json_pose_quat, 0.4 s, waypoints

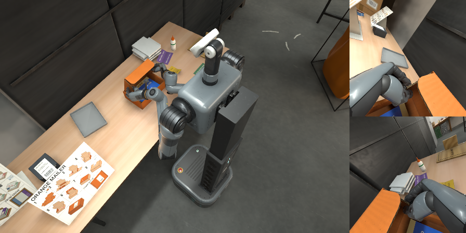R 569 -100 1052, 85 37 -37, 31 -93 -21, 0, tips 16 40 123, 24 56 126, 6 58 126, -13 56 121. L 558 113 1051, 88 -31 -36, -26 -95 19, 1, tips 16 -39 122, 24 -55 125, 6 -57 126, -13 -55 121. Base. Camera -306 580 2237, 37 -36 -86, -74 -67 -4
{"right": {"position": [0.569, -0.100, 1.052], "rotation": [0.173, -0.826, -0.075, -0.532], "gripper": 0.000, "thumb": [0.016, 0.040, 0.123], "index": [0.024, 0.056, 0.126], "middle": [0.006, 0.058, 0.126], "ring": [-0.013, 0.056, 0.121]}, "left": {"position": [0.558, 0.113, 1.051], "rotation": [0.154, 0.823, -0.055, 0.544], "gripper": 0.001, "thumb": [0.016, -0.039, 0.122], "index": [0.024, -0.055, 0.125], "middle": [0.006, -0.057, 0.126], "ring": [-0.013, -0.055, 0.121]}, "base": [0.000, 0.000, 0.000]}

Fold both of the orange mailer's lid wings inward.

{"right": {"position": [0.555, -0.099, 1.030], "rotation": [0.188, -0.792, -0.133, -0.565], "thumb": [0.021, 0.068, 0.110], "index": [0.022, 0.035, 0.117], "middle": [0.006, 0.046, 0.120], "ring": [-0.013, 0.051, 0.119]}, "left": {"position": [0.545, 0.110, 1.025], "rotation": [0.168, 0.797, -0.118, 0.568], "gripper": 0.000, "thumb": [0.021, -0.064, 0.111], "index": [0.023, -0.036, 0.117], "middle": [0.006, -0.043, 0.120], "ring": [-0.013, -0.051, 0.119]}}
